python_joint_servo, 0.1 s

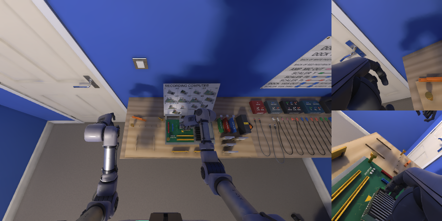R joints 17 -1 75 36 -91 -89, 463 -164 83, 0 0 -100, 0 100 0, 50, tips 14 15 124, 23 79 125, 5 80 125, -12 43 56, -28 40 51. L joints -5 7 122 -6 -83 22, 432 331 246, 0 0 -100, -94 -34 0, 22, tips 16 -21 108, 23 -72 110, 5 -43 74, -11 -41 66, -27 -37 60. Torso joints 776. Base. Head 0 66. Camera 220 0 926, 41 0 -91, 0 -100 0
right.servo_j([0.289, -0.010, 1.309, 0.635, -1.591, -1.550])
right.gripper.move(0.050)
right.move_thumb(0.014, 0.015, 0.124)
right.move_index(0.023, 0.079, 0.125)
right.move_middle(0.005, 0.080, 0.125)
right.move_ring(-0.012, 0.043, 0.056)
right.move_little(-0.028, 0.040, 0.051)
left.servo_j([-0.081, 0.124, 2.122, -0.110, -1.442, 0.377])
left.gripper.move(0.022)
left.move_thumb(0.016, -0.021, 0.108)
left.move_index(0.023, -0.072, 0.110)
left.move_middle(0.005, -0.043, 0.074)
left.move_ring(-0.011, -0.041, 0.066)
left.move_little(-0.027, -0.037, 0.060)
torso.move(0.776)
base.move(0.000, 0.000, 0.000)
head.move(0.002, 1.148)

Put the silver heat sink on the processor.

right.servo_j([0.291, -0.013, 1.301, 0.633, -1.585, -1.554])
right.gripper.move(0.035)
right.move_thumb(0.018, 0.051, 0.114)
right.move_index(0.021, 0.060, 0.122)
right.move_middle(0.005, 0.062, 0.121)
left.gripper.move(0.023)
left.move_thumb(0.016, -0.020, 0.109)
left.move_ring(-0.012, -0.041, 0.065)
left.move_little(-0.027, -0.037, 0.059)
